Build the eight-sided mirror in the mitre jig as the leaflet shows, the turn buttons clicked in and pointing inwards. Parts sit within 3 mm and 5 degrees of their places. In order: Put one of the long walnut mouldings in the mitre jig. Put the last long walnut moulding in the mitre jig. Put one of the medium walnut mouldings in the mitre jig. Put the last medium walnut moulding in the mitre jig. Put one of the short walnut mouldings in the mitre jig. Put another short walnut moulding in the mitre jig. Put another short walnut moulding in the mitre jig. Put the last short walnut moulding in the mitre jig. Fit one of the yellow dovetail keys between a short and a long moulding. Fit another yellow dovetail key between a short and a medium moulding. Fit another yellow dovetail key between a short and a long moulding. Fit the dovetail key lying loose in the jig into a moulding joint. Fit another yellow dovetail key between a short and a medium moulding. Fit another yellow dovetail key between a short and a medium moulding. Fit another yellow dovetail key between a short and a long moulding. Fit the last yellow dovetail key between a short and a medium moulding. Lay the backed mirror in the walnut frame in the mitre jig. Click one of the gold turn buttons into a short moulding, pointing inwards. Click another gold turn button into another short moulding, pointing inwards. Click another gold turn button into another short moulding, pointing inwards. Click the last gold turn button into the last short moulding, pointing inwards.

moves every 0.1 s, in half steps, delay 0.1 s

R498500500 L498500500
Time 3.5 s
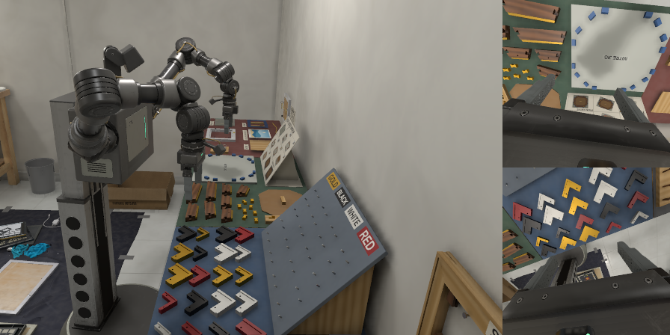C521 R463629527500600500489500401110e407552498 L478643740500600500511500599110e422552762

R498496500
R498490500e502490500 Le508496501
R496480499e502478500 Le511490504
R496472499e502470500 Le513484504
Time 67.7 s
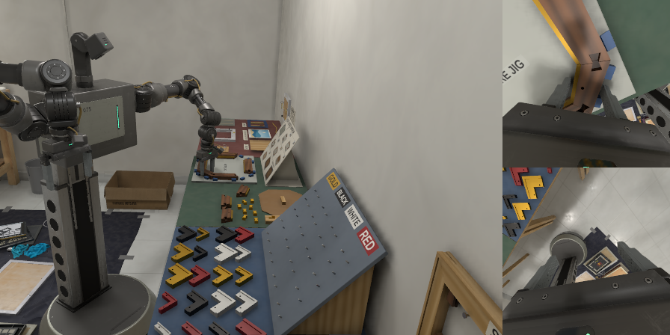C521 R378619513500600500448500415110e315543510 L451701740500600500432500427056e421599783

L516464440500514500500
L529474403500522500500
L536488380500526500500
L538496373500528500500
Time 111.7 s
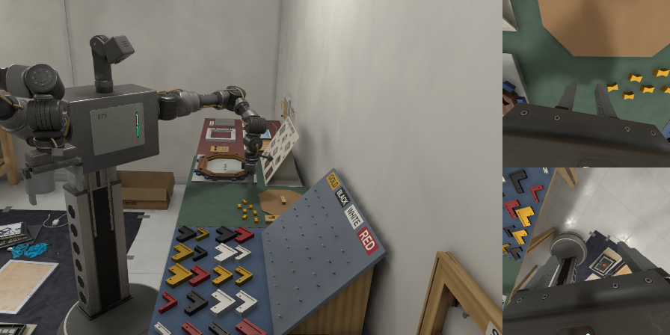C521 R379619489500600500434500425110e317543498 L508695679500600500488500401033e487603731

L501506385500488500500e565516405
L500514403500490500500e551512415
L499522433e535508435
L498526465500498500500e519512463
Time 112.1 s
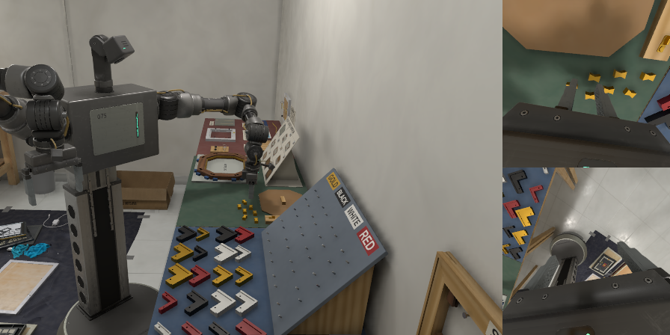C521 R379620489500600500434500425110e317543497 L509698657500600500495500400033e498606713

L500520488
hold
L498502502
hold
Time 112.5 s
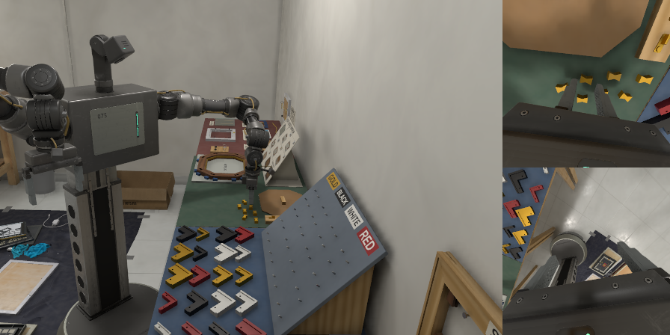C521 R379619489500600500434500425110e317543497 L509700656500600500495500400033e499607711

hold
L498512502
L500526502
L500532502
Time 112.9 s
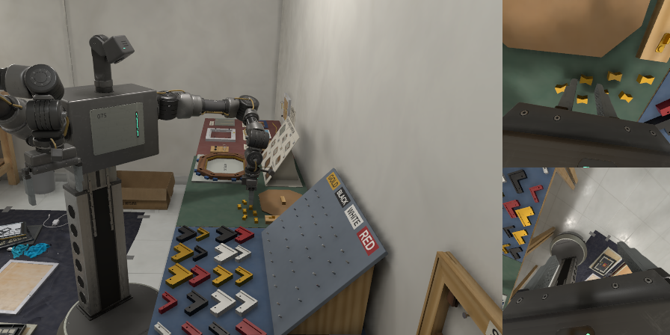C521 R379619489500600500434500425110e317543497 L509703656500600500495500400033e499608711

L498528500
L498516500
hold
hold
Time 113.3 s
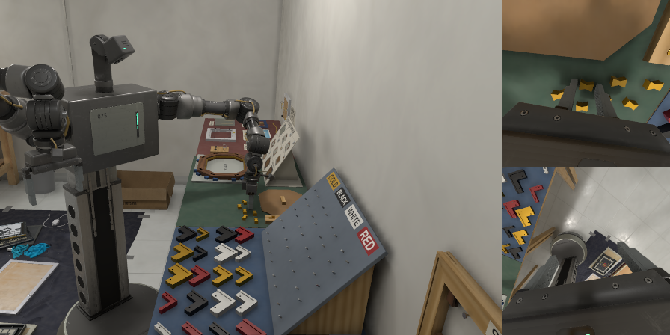C521 R379619489500600500434500425110e317543497 L509707657500600500495500400033e499610710

hold
L498498500498500500487
hold
hold
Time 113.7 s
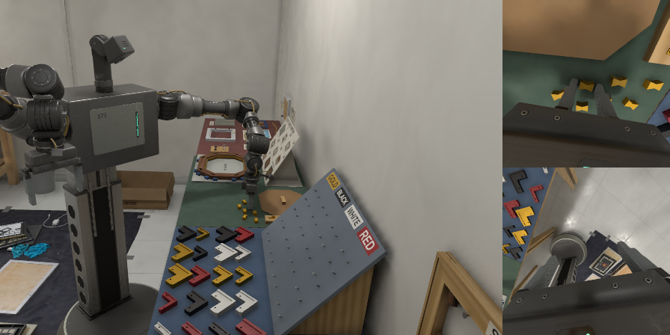C521 R379619489500600500434500425110e317543497 L509707657500600499495499400032e499610710

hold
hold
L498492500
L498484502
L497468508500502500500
